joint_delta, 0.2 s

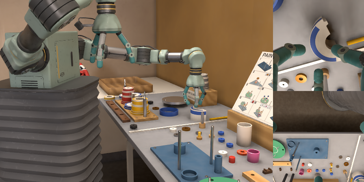R joints 118 41 -78 122 -102 130 130, 342 -171 370, 0 0 -100, 0 100 0, 142, tips 0 -82 147, 71 41 147, -71 41 147. L joints 77 40 -73 57 -140 112 19, 612 385 92, 0 0 -100, 76 65 0, 50, tips 0 33 146, 29 -17 146, -29 -16 146. Torso joints 382. Base. Camera 646 -1087 473, -22 95 -21, 98 22 -2

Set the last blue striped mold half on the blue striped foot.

Ri500500500 L494500502500500494502501t500500500i500500500m499500500 B500500500
